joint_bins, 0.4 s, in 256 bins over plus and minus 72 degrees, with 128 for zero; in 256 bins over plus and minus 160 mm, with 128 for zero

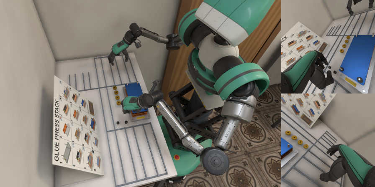R joints 2 36 13 129 39 -88 10, 432 -314 119, -1 0 -100, 100 8 -1, 73, tips 15 3 124, 24 91 126, 7 91 125, -10 40 66, -22 39 59. L joints 53 45 -60 123 44 -69 35, 440 42 108, 0 -5 -100, -83 56 -2, 10, tips 17 -29 106, 18 -65 108, 6 -43 74, -10 -41 66, -21 -39 60. Torso joints 265. Base. Camera 585 576 948, -21 -59 -78, -97 25 6

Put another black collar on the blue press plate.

128 128 128 128 128 128 128 195 128 128 128 128 128 128 128 128 128 128 128 128 128 128 128 124 124 124 117 117 134 128 28 128 128 128 128 128 128 128 128 128 128 128 128 128 128 128 128 128 128 128
